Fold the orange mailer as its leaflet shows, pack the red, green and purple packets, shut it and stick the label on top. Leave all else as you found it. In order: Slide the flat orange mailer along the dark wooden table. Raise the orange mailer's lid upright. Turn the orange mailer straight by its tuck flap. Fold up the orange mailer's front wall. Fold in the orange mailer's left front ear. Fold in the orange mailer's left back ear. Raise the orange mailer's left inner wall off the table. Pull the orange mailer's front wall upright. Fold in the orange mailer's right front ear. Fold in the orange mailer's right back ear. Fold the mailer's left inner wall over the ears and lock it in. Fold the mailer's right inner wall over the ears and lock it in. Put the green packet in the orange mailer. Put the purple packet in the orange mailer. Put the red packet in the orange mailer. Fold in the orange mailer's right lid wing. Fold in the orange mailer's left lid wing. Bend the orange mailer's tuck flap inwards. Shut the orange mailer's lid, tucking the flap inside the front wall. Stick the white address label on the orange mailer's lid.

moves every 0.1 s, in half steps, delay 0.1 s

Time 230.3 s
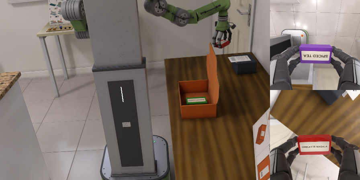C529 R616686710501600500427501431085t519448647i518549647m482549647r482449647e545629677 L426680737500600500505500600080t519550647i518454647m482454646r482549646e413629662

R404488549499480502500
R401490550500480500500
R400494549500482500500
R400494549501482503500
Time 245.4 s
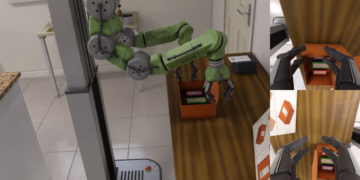C529 R570671522510599500401510507032t519476646i518524647m482524647r482476647e490630530 L548692610499598478600500493049t519533647i518468647m482467646r482532646e472635630

R510498572500502500500t500502500i500498500m500498500r500502500 Lr500507502
R507500558503512499500t500508497i500487496m500487496r500513496
R504500540503524499500t500502500i500498500m500498500r500502500
R503502523504534500500t500506498i500491497m500491497r500509497 Lm500502501r500508501
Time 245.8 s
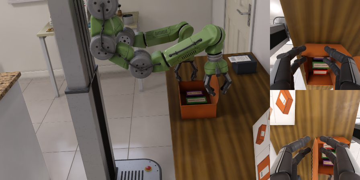C529 R571670535511599499401511512017t519483645i518516645m482516645r482485645e491630533 L548692610498598478600500493049t519533647i518468647m482467647r482532647e473635630

R501502514504536500500t500513495i500482492m500482492r500518492
R501502510504536500500t500498501i500503501m500503501r500497501
R500500507504536500500t500494503 Lr500509501
R499500506504536500500t500492504i500514506m500511505r500487505
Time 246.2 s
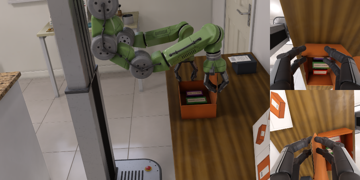C529 R571671538510599499408510537007t519486645i518509643m482512644r482490644e492631533 L548692610498598478600500493049t519533647i518468647m482467647r482532646e472635630

R495502504504536500500t500495502i500506502m500505502r500494502
R491500504504536500500t500499501r500498501
R491500504503536499500t500501500m500499500 Lr500509502
R491500504503536499500t500502499
